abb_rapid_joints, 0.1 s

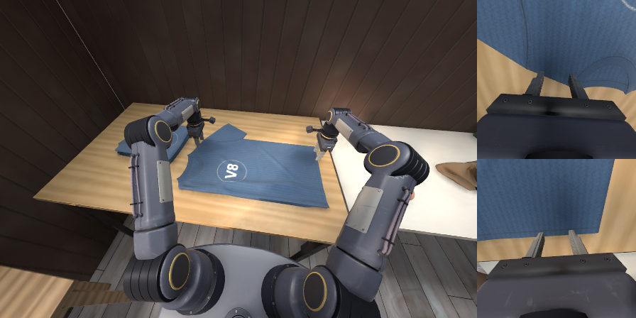R joints 13 56 15 49 -33 76 -87, 639 -309 55, 0 0 -100, 100 0 0, 50. L joints 7 56 -1 48 -20 74 -92, 642 305 54, 0 -1 -100, -100 0 0, 50. Torso joints 447. Base. Head 8 50. Camera 51 11 657, 64 9 -77, 14 -99 0
T_ROB_R: MoveAbsJ [13.3,55.9,14.9,49.5,-33.4,75.8,-86.8], vmax, fine, tool0;
T_ROB_R: g_MoveTo 49.6;
T_ROB_L: MoveAbsJ [6.6,55.9,-0.9,48.4,-19.6,73.8,-91.9], vmax, fine, tool0;
T_ROB_L: g_MoveTo 50.1;
Set_torso [447.4];
Set_base [0.0,0.0,0.0];
Set_head [8.1,49.9];

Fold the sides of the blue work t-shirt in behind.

T_ROB_R: MoveAbsJ [13.1,56.4,14.8,48.9,-33.5,75.8,-86.7], vmax, fine, tool0;
T_ROB_L: MoveAbsJ [6.4,56.4,-1.2,48.0,-19.9,73.8,-91.7], vmax, fine, tool0;
Set_head [7.9,49.9];
